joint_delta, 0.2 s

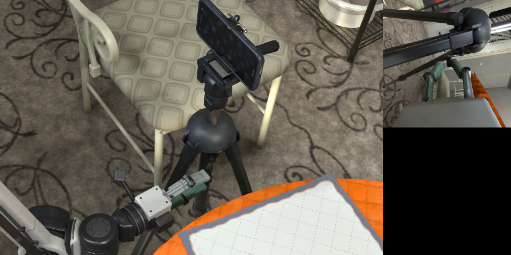R joints -8 54 162 81 38 11, 784 262 710, 69 72 -10, 11 3 99, 24. Torso joints 89. Base. Camera 802 -435 1845, -4 59 -81, 99 15 6

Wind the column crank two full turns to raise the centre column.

R499460459379524643498 B500500500
